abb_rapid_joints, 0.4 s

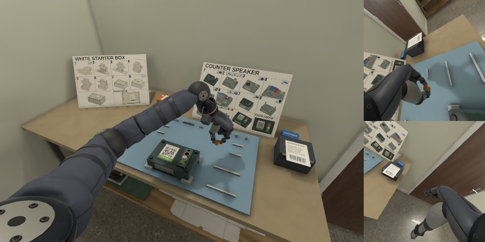R joints -11 129 22 114 104 -52 43, 500 -305 312, 0 0 -100, 100 0 0, 96, tips 15 -12 123, 21 106 124, 4 106 125, -13 107 122, -28 104 102. L joints 59 38 -46 87 73 -80 -24, 602 191 101, -1 10 -99, -53 84 9, 3, tips 15 -34 124, 16 -60 126, 6 -45 63, -10 -42 56, -22 -42 51. Torso joints 634. Base. Head 33 37. Camera 123 47 559, 67 43 -60, 54 -84 0
T_ROB_R: MoveAbsJ [-10.9,129.5,22.4,114.4,103.9,-51.6,43.5], vmax, fine, tool0;
T_ROB_R: g_MoveTo 96.0;
T_ROB_R: Set_thumb [14.9,-12.0,123.1];
T_ROB_R: Set_index [21.1,105.6,124.2];
T_ROB_R: Set_middle [3.9,106.3,125.3];
T_ROB_R: Set_ring [-12.5,106.7,121.6];
T_ROB_R: Set_little [-28.1,104.4,102.2];
T_ROB_L: MoveAbsJ [58.8,38.0,-45.5,86.6,73.1,-80.1,-23.9], vmax, fine, tool0;
T_ROB_L: g_MoveTo 3.4;
T_ROB_L: Set_thumb [15.2,-34.0,124.0];
T_ROB_L: Set_index [15.5,-59.8,125.7];
T_ROB_L: Set_middle [6.4,-45.0,63.0];
T_ROB_L: Set_ring [-10.0,-42.2,56.2];
T_ROB_L: Set_little [-21.7,-41.6,51.1];
Set_torso [633.6];
Set_base [0.0,0.0,0.0];
Set_head [33.0,37.0];

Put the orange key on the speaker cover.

T_ROB_R: MoveAbsJ [-10.8,129.5,22.4,114.3,103.9,-51.6,43.4], vmax, fine, tool0;
T_ROB_L: MoveAbsJ [56.5,48.7,-43.9,94.7,85.4,-87.8,-37.5], vmax, fine, tool0;
T_ROB_L: g_MoveTo 0.5;
T_ROB_L: Set_thumb [16.0,-43.5,121.5];
T_ROB_L: Set_index [16.8,-50.4,122.8];
T_ROB_L: Set_middle [6.3,-44.4,63.6];
T_ROB_L: Set_ring [-10.4,-41.7,56.7];
T_ROB_L: Set_little [-21.1,-41.1,51.4];
Set_head [32.8,37.0];
